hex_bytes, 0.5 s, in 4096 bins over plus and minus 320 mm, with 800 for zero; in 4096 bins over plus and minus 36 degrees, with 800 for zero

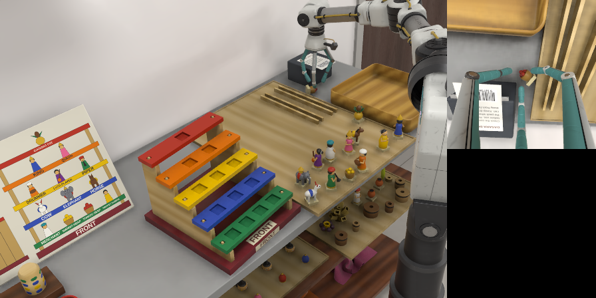R 273 980 1805, 0 100 0, -96 0 -27, 49, tips 0 -31 200, 27 15 199, -27 15 200. Base. Camera 1028, -5 57 82, 100 9 0

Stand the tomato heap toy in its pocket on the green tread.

8057FD87F800800800B7D800800800800800800800800800800800800
